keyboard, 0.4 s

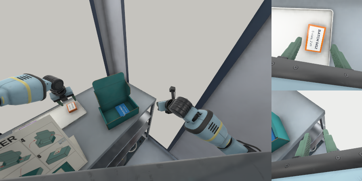R 163 478 404, -14 70 69, 98 0 20, 32. L -481 518 457, -16 97 21, 81 1 59, 73. Base. Head -5 42. Camera 598, 0 67 74, 100 0 0

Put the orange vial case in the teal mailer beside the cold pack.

L> a5 f44 w3 q2
